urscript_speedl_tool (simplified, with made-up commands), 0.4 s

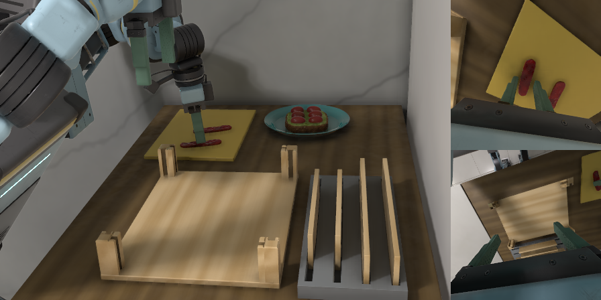R -123 264 969, 0 100 0, 22 0 98, 110. L -90 521 1320, 9 100 1, -10 0 100, 32. Base. Camera 557, -2 39 92, 100 6 0

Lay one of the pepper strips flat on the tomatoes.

right: speedl(in_tool([0.000, 0.000, 0.000, 0.00, 0.00, 0.00]), a=5)
right: rq_move(0)
left: speedl(in_tool([0.002, -0.001, 0.023, 0.00, 0.00, 0.00]), a=5)
left: rq_move(181)
set_base([0.000, 0.000, 0.000])
